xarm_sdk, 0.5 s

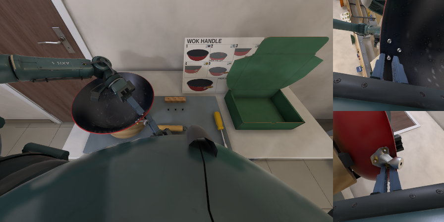R 324 136 966, 53 65 55, -31 -45 84, 7. L 334 167 987, -41 -75 -52, 39 38 -84, 17. Base. Head 12 55. Camera 100 15 1363, 56 12 -82, 21 -98 0
right.set_servo_cartesian([324.4, 135.8, 966.3, 56.8, -2.1, 142.1])
right.set_gripper_position(53)
left.set_servo_cartesian([334.1, 166.8, 987.5, -122.0, 8.1, 146.5])
left.set_gripper_position(135)
base.move(0.0, 0.0, 0.0)
head.move(12.0, 55.1)

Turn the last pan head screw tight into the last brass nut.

right.set_servo_cartesian([324.6, 136.3, 965.9, 57.0, -2.1, 142.1])
right.set_gripper_position(0)
left.set_servo_cartesian([331.2, 161.7, 983.8, -122.0, 8.1, 147.5])
left.set_gripper_position(112)
base.move(-0.2, 0.0, 0.0)
